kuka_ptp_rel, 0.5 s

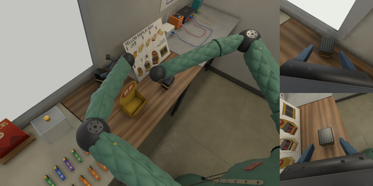R joints 106 28 -111 105 -101 110 150, 766 -155 116, 14 -65 -74, -98 -22 0, 84. L joints 98 22 -106 76 -128 82 98, 1044 139 114, 58 44 -68, 60 -80 0, 84. Torso joints 566. Base. Camera 354 434 899, 43 -39 -81, -60 -80 6

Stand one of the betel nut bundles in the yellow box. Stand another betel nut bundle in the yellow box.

R: PTP_REL {A1 2.30, A2 -0.32, A3 -6.32, A4 0.07, A5 0.65, A6 -5.58, A7 0.55}
L: PTP_REL {A1 -1.75, A2 -0.30, A3 -0.51, A4 -2.75, A5 -0.80, A6 -2.63, A7 -0.47}
